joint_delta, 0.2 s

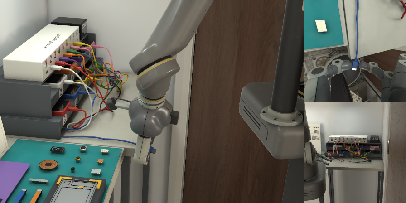R joints -99 27 2 122 -49 51 141, 83 424 846, 40 -4 -91, 84 -38 39, 18, tips 0 -21 158, 30 123 158, 0 20 160, -30 123 159. Torso joints 708. Base. Camera -944 607 1415, 90 -17 -39, -17 -99 4

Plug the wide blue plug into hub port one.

R500500500500500501499482t500506500i500501499m500494500r500502498
